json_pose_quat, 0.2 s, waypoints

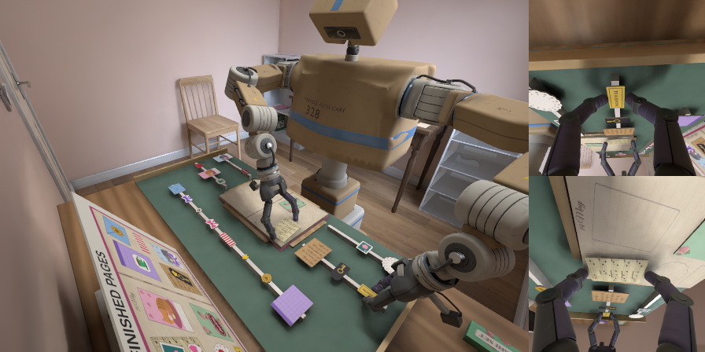R 401 106 44, -4 42 -91, -100 -9 0, 84, tips 0 -51 147, 0 50 147. L 407 376 36, 0 -42 -91, 100 -2 0, 24, tips 0 20 146, 0 -20 147. Base. Camera 798 448 524, -58 -63 -52, -74 67 2
{"right": {"position": [0.401, 0.106, 0.044], "rotation": [0.145, -0.722, 0.658, 0.158], "gripper": 0.084, "thumb": [0.000, -0.051, 0.147], "index": [0.000, 0.050, 0.147]}, "left": {"position": [0.407, 0.376, 0.036], "rotation": [0.154, 0.696, 0.684, -0.153], "gripper": 0.024, "thumb": [0.000, 0.020, 0.146], "index": [0.000, -0.020, 0.147]}, "base": [0.000, 0.000, 0.000]}

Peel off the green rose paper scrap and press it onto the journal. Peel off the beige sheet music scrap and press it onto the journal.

{"right": {"position": [0.401, 0.106, 0.043], "rotation": [0.148, -0.717, 0.663, 0.158], "gripper": 0.091, "thumb": [0.000, -0.054, 0.146], "index": [0.000, 0.054, 0.147]}, "left": {"rotation": [0.154, 0.702, 0.679, -0.153], "gripper": 0.006, "thumb": [0.000, 0.018, 0.145], "index": [0.000, -0.016, 0.146]}, "base": [0.001, 0.000, -0.001]}
